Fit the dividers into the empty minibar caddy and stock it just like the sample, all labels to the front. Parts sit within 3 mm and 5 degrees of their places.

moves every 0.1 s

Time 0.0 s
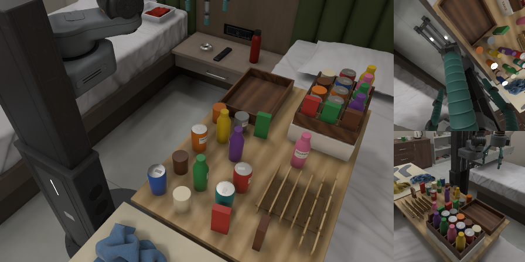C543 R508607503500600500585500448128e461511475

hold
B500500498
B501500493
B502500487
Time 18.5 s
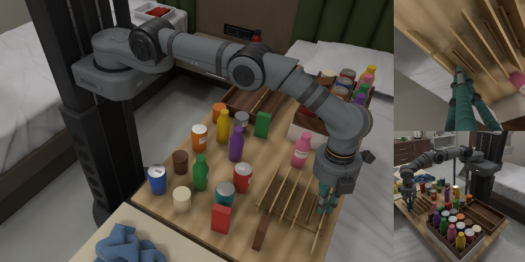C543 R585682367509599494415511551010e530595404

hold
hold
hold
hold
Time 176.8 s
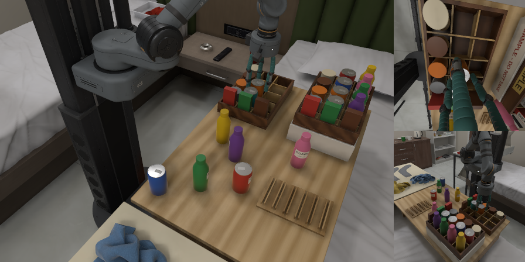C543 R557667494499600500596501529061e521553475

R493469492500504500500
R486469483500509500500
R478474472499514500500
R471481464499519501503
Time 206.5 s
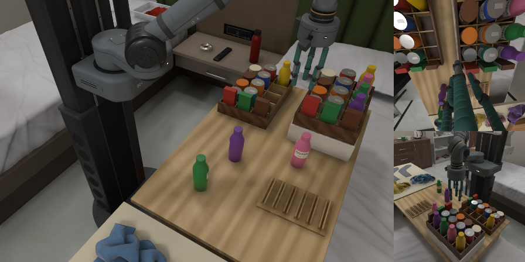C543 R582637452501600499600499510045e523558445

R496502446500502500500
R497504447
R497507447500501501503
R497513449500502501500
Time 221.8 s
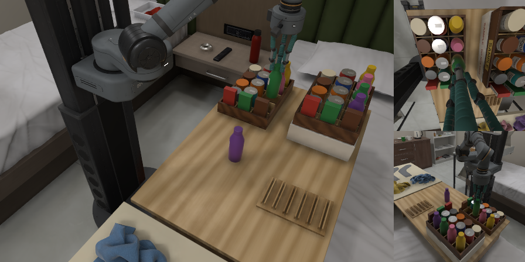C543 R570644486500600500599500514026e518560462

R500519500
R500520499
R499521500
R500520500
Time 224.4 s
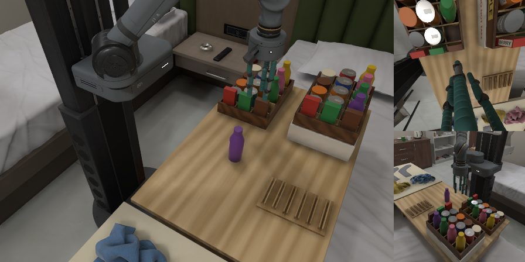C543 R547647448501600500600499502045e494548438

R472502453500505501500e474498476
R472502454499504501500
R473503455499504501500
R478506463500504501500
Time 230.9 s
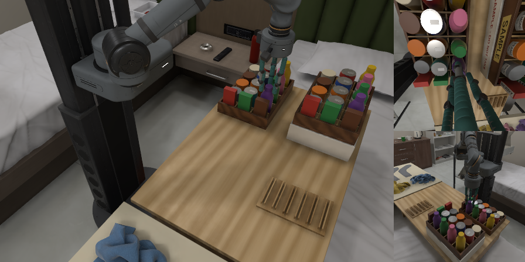C543 R562657473501600499598499517038e511562453

R500488500
R499475500500500500503
R497463500
R492458500500500500517
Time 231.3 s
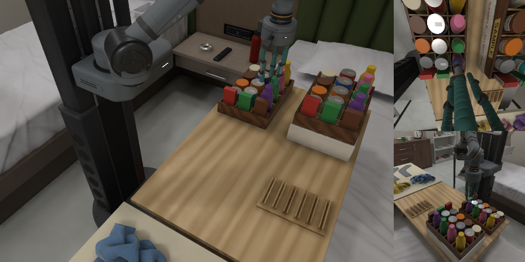C543 R562648473501600499598499517041e508557453

R480460500
R469466499500500501522
R468474499
R474483500e477490495
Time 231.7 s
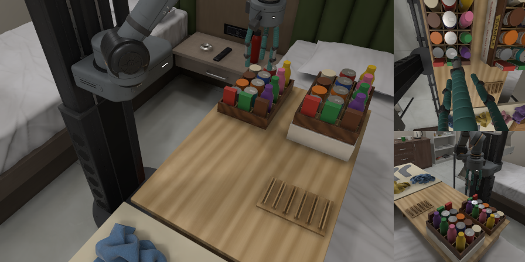C543 R551632473502600500598498517066e497546450

R486493500e487497497
R495498500
hold
hold
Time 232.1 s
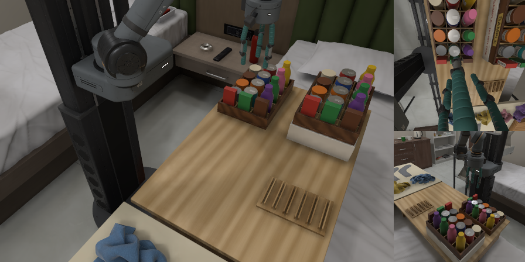C543 R547630473501600499598499517066e494546449

hold
hold
hold
hold
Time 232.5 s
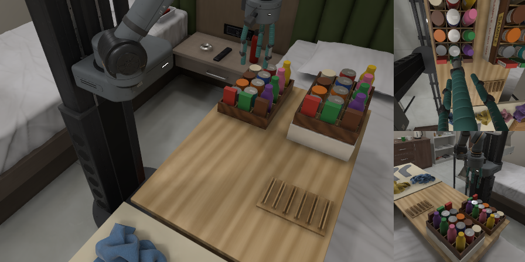C543 R547630473501600499598499517066e494546449

hold
hold
hold
hold
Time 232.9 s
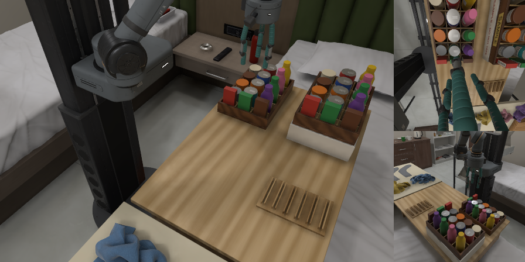C543 R547630473501600499598499517066e494546449

done
